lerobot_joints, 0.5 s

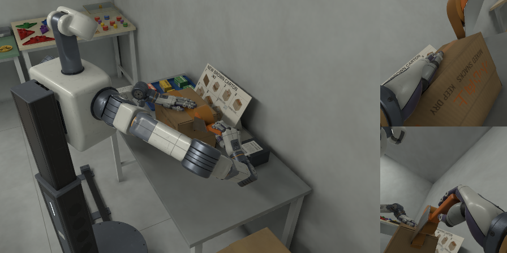R joints 54 87 -98 86 37 96 48, 393 -392 318, 34 93 -13, 12 10 99, 16, tips 10 26 124, 24 57 124, 9 58 125, -10 43 56, -22 42 51. L joints 28 22 -49 108 37 -44 3, 509 -65 165, 24 -39 -89, -54 71 -46, 29, tips 54 -105 74, 27 -143 97, 4 -154 102, -18 -145 97, -41 -123 85. Torso joints 744. Base. Camera -506 -1063 1154, 60 54 -59, 67 -74 0
{"right_j1.pos": 54.2, "right_j2.pos": 87.0, "right_j3.pos": -97.9, "right_j4.pos": 86.2, "right_j5.pos": 36.7, "right_j6.pos": 95.7, "right_j7.pos": 47.7, "right_grip.pos": 17, "right_thumb_x.pos": 10.0, "right_thumb_y.pos": 26.1, "right_thumb_z.pos": 124.2, "right_index_x.pos": 23.9, "right_index_y.pos": 56.5, "right_index_z.pos": 123.7, "right_middle_x.pos": 8.8, "right_middle_y.pos": 58.0, "right_middle_z.pos": 125.1, "right_ring_x.pos": -10.5, "right_ring_y.pos": 43.2, "right_ring_z.pos": 56.0, "right_little_x.pos": -21.9, "right_little_y.pos": 41.7, "right_little_z.pos": 50.8, "left_j1.pos": 27.9, "left_j2.pos": 22.4, "left_j3.pos": -48.7, "left_j4.pos": 107.8, "left_j5.pos": 37.4, "left_j6.pos": -43.5, "left_j7.pos": 2.6, "left_grip.pos": 30, "left_thumb_x.pos": 53.9, "left_thumb_y.pos": -104.5, "left_thumb_z.pos": 74.2, "left_index_x.pos": 26.6, "left_index_y.pos": -143.4, "left_index_z.pos": 96.6, "left_middle_x.pos": 4.5, "left_middle_y.pos": -153.8, "left_middle_z.pos": 102.0, "left_ring_x.pos": -18.2, "left_ring_y.pos": -145.1, "left_ring_z.pos": 97.1, "left_little_x.pos": -40.5, "left_little_y.pos": -123.3, "left_little_z.pos": 84.8, "t1.pos": 744.4, "forward.pos": 0.0, "left.pos": 0.0, "turn_left.pos": 0.0}

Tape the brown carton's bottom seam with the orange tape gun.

{"right_j1.pos": 54.7, "right_j2.pos": 86.8, "right_j3.pos": -96.8, "right_j4.pos": 87.4, "right_j5.pos": 38.5, "right_j6.pos": 96.3, "right_j7.pos": 48.5, "right_grip.pos": 1, "right_thumb_x.pos": 21.1, "right_thumb_y.pos": 73.1, "right_thumb_z.pos": 102.2, "right_index_x.pos": 21.0, "right_index_y.pos": 43.2, "right_index_z.pos": 118.0, "right_middle_x.pos": 4.4, "right_middle_y.pos": 38.7, "right_middle_z.pos": 112.6, "right_ring_x.pos": -10.7, "right_ring_y.pos": 42.6, "right_ring_z.pos": 55.8, "right_little_x.pos": -21.4, "right_little_y.pos": 41.7, "right_little_z.pos": 50.9, "left_j1.pos": 29.1, "left_j2.pos": 22.0, "left_j3.pos": -49.8, "left_j4.pos": 106.1, "left_j5.pos": 39.1, "left_j6.pos": -46.2, "left_j7.pos": 2.5, "left_grip.pos": 14, "left_thumb_x.pos": 55.9, "left_thumb_y.pos": -104.4, "left_thumb_z.pos": 74.2, "left_index_x.pos": 26.8, "left_index_y.pos": -142.4, "left_index_z.pos": 97.8, "left_middle_x.pos": 6.4, "left_middle_y.pos": -147.6, "left_middle_z.pos": 109.1, "left_ring_x.pos": -15.0, "left_ring_y.pos": -134.8, "left_ring_z.pos": 108.1, "left_little_x.pos": -38.5, "left_little_y.pos": -118.3, "left_little_z.pos": 89.9, "t1.pos": 744.0, "forward.pos": 0.0, "left.pos": 0.1, "turn_left.pos": 0.0}
